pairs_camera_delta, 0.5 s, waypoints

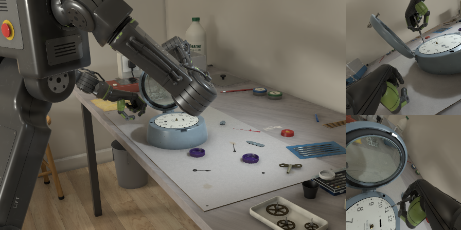R 64 -61 1463, 15 92 37, 43 -40 81, 0, tips 17 35 106, 19 53 108, 7 45 63, -10 43 56, -22 42 51. L -129 13 1585, 40 89 22, -86 45 -23, 3, tips 17 -34 107, 18 -60 107, 6 -43 74, -10 -40 66, -21 -39 59. Base. Camera 554, -4 -94 -33

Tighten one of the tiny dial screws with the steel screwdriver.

R: position x=-1 y=-3 z=+2 rotation rx=-2.0 ry=-49.5 rz=-16.4 grip=+1 thumb thumb_x=+2 thumb_y=+13 thumb_z=-7 index index_x=+3 index_y=-13 index_z=-9 middle middle_x=+0 middle_y=+0 middle_z=+0 ring ring_x=+0 ring_y=+0 ring_z=+0 little little_x=+0 little_y=+0 little_z=+0 | L: position x=+0 y=+0 z=+0 rotation rx=+0.2 ry=-0.7 rz=+0.2 grip=+1 thumb thumb_x=+0 thumb_y=+0 thumb_z=+0 index index_x=+0 index_y=+0 index_z=+0 middle middle_x=+0 middle_y=+0 middle_z=+0 ring ring_x=+0 ring_y=+0 ring_z=-1 little little_x=+0 little_y=+0 little_z=+0 | base forward=+0 left=+0 turn_left=+0.0
